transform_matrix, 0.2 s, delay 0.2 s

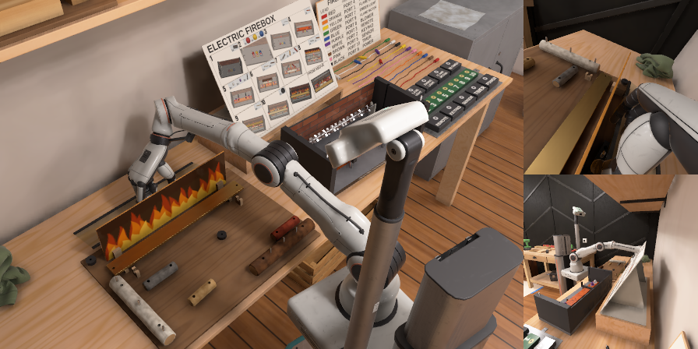R 646 340 58, -27 -6 -96, -21 98 -1, 51, tips 22 17 176, 21 116 178, 9 62 106, -14 57 94, -30 56 85. Base. Camera -438 666 1199, 61 -40 -68, -54 -84 0
matrix: -0.941 -0.206 -0.270 0.646 -0.196 0.979 -0.062 0.340 0.277 -0.005 -0.961 0.058; gripper: 0.051; thumb: 0.022 0.017 0.176; index: 0.021 0.116 0.178; middle: 0.009 0.062 0.106; ring: -0.014 0.057 0.094; little: -0.030 0.056 0.085
base: 0.000 0.000 0.000

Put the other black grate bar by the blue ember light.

matrix: -0.941 -0.205 -0.269 0.646 -0.196 0.979 -0.062 0.340 0.276 -0.006 -0.961 0.065
